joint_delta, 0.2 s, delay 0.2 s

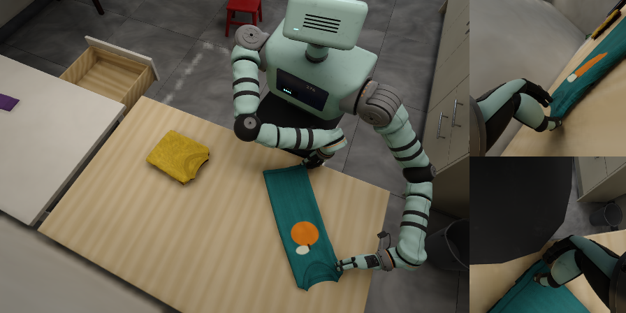R joints 96 -10 -87 95 108 -104 23, 220 140 29, 48 -46 -75, -54 52 -66, 31, tips 12 18 105, 18 61 105, 3 61 105. L joints 4 51 13 86 137 -65 -60, 484 416 29, 42 -40 -82, -59 57 -58, 31, tips 12 -18 105, 18 -61 105, 3 -61 105. Torso joints 179. Base. Camera 739 179 995, -36 -27 -89, -57 82 -2

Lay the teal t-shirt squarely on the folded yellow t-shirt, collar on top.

R507518508514488577459509t500495500i500504500m500503500 L479532500520484510531509t501504500i500496500m500496500 B500500500
